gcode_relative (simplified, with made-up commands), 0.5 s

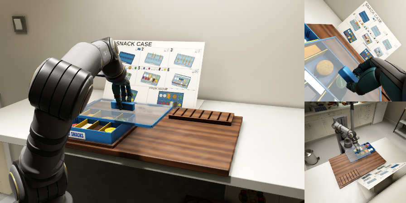R 420 -26 109, 0 -1 -100, 100 -1 0, 11, tips 13 27 104, 17 51 105, 3 51 105. Base. Camera -365 -441 406, 88 35 -31, 36 -93 -2

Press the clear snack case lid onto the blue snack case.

G91 G1 X-25.7 Y89.0 Z-9.9 A0.0 B0.0 C0.0 S0.0
